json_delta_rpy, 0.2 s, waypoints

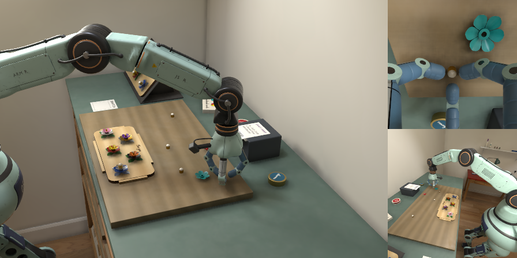R 600 -270 31, 0 1 -100, 51 86 1, 22, tips 0 -19 132, 16 9 132, -16 10 132. Base. Camera 172 -1209 761, 30 82 -49, 94 -33 1

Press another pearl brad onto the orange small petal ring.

{"arm": {"position": {"x": 0.0, "y": -0.4, "z": -4.9}, "rotation": {"roll": 0.0, "pitch": -0.1, "yaw": 0.0}, "thumb": {"thumb_x": 0.0, "thumb_y": 0.1, "thumb_z": -0.1}, "index": {"index_x": -0.7, "index_y": -0.3, "index_z": 0.0}, "middle": {"middle_x": -0.1, "middle_y": 0.0, "middle_z": -0.1}}}
